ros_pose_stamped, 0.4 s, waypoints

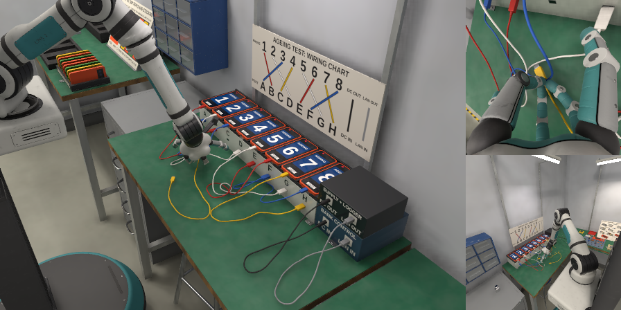R 555 -158 47, 36 48 -80, -48 -64 -60, 2, tips 0 -6 142, 89 -29 145, 8 7 145, -8 7 145, -89 -29 145. Base. Camera 35 -1236 861, 43 71 -57, 85 -52 -1
pose: {position: {x: 0.5548, y: -0.1581, z: 0.0467}, orientation: {x: -0.899, y: 0.300, z: -0.099, w: 0.302}}
gripper: {position: 0.0025}
thumb: {thumb_x: 0.0000, thumb_y: -0.0061, thumb_z: 0.1423}
index: {index_x: 0.0886, index_y: -0.0287, index_z: 0.1451}
middle: {middle_x: 0.0082, middle_y: 0.0072, middle_z: 0.1447}
ring: {ring_x: -0.0083, ring_y: 0.0068, ring_z: 0.1449}
little: {little_x: -0.0886, little_y: -0.0287, little_z: 0.1455}
base: {forward: 0.0000, left: 0.0000, turn_left: 0.000}

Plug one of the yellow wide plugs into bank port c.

pose: {position: {x: 0.5590, y: -0.1513, z: 0.0547}, orientation: {x: -0.867, y: 0.346, z: -0.134, w: 0.334}}
gripper: {position: 0.0000}
thumb: {thumb_x: 0.0000, thumb_y: -0.0063, thumb_z: 0.1427}
index: {index_x: 0.0887, index_y: -0.0289, index_z: 0.1453}
middle: {middle_x: 0.0046, middle_y: 0.0066, middle_z: 0.1431}
ring: {ring_x: -0.0042, ring_y: 0.0058, ring_z: 0.1428}
little: {little_x: -0.0885, little_y: -0.0286, little_z: 0.1456}
base: {forward: 0.0000, left: 0.0004, turn_left: 0.000}
